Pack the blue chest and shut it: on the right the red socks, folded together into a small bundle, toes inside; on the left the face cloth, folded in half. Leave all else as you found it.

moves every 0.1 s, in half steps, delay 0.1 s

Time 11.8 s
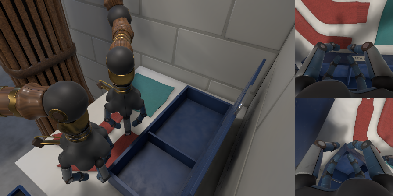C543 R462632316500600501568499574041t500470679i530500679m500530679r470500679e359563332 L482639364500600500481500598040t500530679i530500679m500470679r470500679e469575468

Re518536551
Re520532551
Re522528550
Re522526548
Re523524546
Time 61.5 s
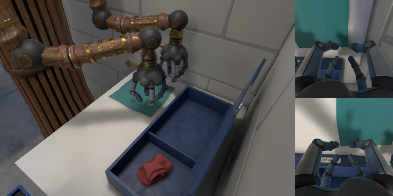C543 R504640404500600499598500519050t500466679i535500679m500535679r466500679e400580392 L534640448500600500481500598050t500535679i535500679m500466679r465500679e442587496

hold
hold
L496498499
R496498499 L495498497
hold
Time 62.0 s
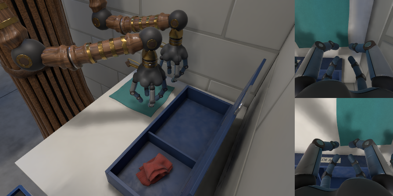C543 R504640403500600500598500519050t500466679i535500679m500535679r466500679e401580392 L534640448501600500481500598050t500535679i535500679m500466679r465500679e442587496

R498498499
hold
R498498499
R498508499 L498508500500498500500
R498528500 L499526502
R500548502500498498500 L499544502500498500500
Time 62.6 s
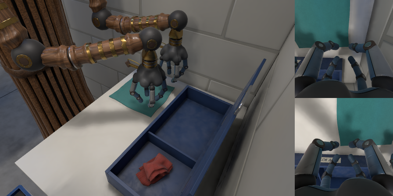C543 R504641403500600500598500519050t500466679i535500679m500535679r466500679e400580392 L533641448500600500481500598050t500535679i535500679m500466679r465500679e442587496

R502560501500496498500 L497558505500496500500
R502558501500496498500 L497558505500496500500
R500546502 L499548502
R498538500 L498536500
R498534499 L496532501
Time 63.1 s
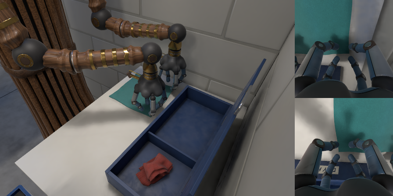C543 R505656403500600500598500521050t500466679i535500679m500535679r466500679e401580392 L534656449499600500478500598050t500535679i535500679m500466679r465500679e441587497

R501524504500500500500 L493524496
R506510515 L488510484
R508508517t500499500r499500501 L488506482
R504508509t500502500i499501501m500499501r502500501 Lt500497500i500499501m501501501r503500500
Rt500505500i497501501m500497501r504501500 Lt500495500i498499501m501503501r505500500
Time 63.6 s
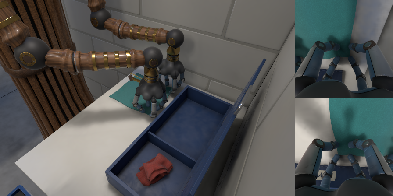C543 R506660405500600499598501521048t500466679i533499678m500533678r466499678e404579392 L532660447500600500478500598047t500535679i532501678m499468678r466500679e441587496

Rt500504500m500497501r504501500 Lt500495500
Rt500504500i496501500m500496500r504501500 L496506499t500495500i497499501m501503501r505500500
Rt500504501i496501501m501496501r504500501 Lt500495500i497499501m500503501r505500500
Rm500496501 Lt500495500i497499501m500503501r505500500
Rt500504501i496500501m500496501r504500501 Lt500495500i497499501m500504501r505500500
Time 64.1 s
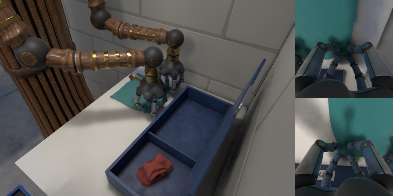C543 R507660406500600500598500521036t500472678i528500678m500528678r472500678e404579392 L532660446500600499478501598035t500528679i528501678m500473678r472500679e441587496

Rt500505500i495500500m500495500r505500500 Lt500495500i497499501m500504501r505500500
Rt500505500i495500500m500495500r505500500 Lt500495500i497499501m500504501r505500500
Rt500505500i495500500m500495500r505500500 Lt500495500i497499501m500504501r505500500
R496508501t500505500i496500500m500496500r504500500 Lt500495500i497500501m500504501r505500500
Rt500504500i496500500m500496500r504500500 Lt500494500i497500501m500504501r505500500
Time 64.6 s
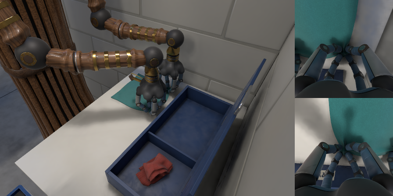C543 R507660406500600500598500521021t500480679i521500678m500520679r479500678e404579392 L532660446500600499478501598020t500520679i522500678m500480678r479500679e441587496

Rt500504500i496500500m500496500r504500500 Lt500494500i496500501m500504501r506500500
Rt500504500m500496500r504500500 Lt500494499i496500500m500505500r506500499
Rt500505500i496500500m500495500r504500500 Lt500493499i495500500m500499500r507500499
Rt500499500i496500500m500495500r505500500 Lt500497499i501500500r508500499
Rt500499499i495500500m500499499r501500499 L496508501t500488493i487500493m500514492r516500491
